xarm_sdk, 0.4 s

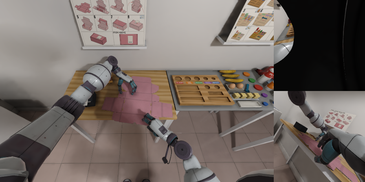R 406 -66 25, 52 42 -74, 58 47 67, 41, tips 23 27 154, 30 88 154, 6 88 155. L 661 80 27, -47 -1 -88, 12 99 -8, 70, tips 21 -13 153, 30 -103 155, 6 -103 154. Base. Head 0 52. Camera 130 0 719, 62 0 -79, 0 -100 0
right.set_servo_cartesian([405.8, -65.5, 25.4, 138.1, 0.2, 128.9])
right.set_gripper_position(291)
right.move_thumb(22.6, 27.0, 153.6)
right.move_index(29.8, 87.9, 154.4)
right.move_middle(6.0, 88.3, 154.9)
left.set_servo_cartesian([661.2, 79.7, 26.9, -175.0, -27.5, 170.9])
left.set_gripper_position(501)
left.move_thumb(21.5, -12.6, 153.0)
left.move_index(29.9, -103.1, 154.7)
left.move_middle(5.5, -103.2, 154.1)
base.move(0.0, 0.0, 0.0)
head.move(0.0, 52.0)

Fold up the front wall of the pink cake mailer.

right.set_servo_cartesian([420.3, -91.3, 26.1, 138.2, 0.2, 134.3])
right.set_gripper_position(285)
right.move_thumb(20.5, 28.0, 152.6)
right.move_index(29.7, 88.7, 155.0)
left.set_servo_cartesian([652.9, 80.6, 15.4, -174.5, -27.8, 177.1])
left.set_gripper_position(500)
left.move_thumb(17.1, -12.5, 153.0)
left.move_index(29.9, -102.8, 154.7)
left.move_middle(3.5, -103.2, 155.1)
head.move(-0.1, 52.0)
